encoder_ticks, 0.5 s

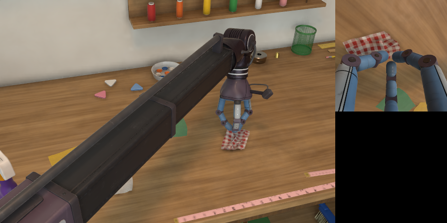R joints 4 256 256 -10 -105 -153, 934 -99 863, -27 -16 -95, -83 54 14, 8, tips 0 -14 144, 10 5 143, -10 6 143. Torso joints 616. Camera 84 -362 1580, 69 39 -60, 49 -87 0
2090,256,256,1931,853,309,8,0,-14,144,10,5,143,-10,6,143,616

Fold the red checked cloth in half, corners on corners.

2089,257,256,1927,850,311,25,0,-20,146,18,10,147,-18,10,147,615
